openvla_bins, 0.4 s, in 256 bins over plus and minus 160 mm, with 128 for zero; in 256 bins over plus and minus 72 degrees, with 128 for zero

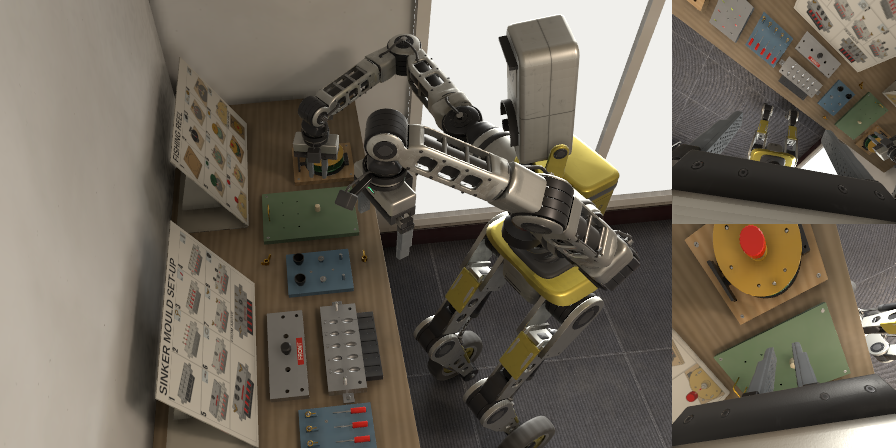R -48 -137 1772, 3 65 76, 99 8 -11, 24. L 79 6 1132, 3 65 76, -50 -64 58, 110. Base. Camera 2166, -3 -65 -76

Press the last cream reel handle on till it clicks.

126 159 117 125 74 64 55 128 128 128 128 128 128 255 128 128 128
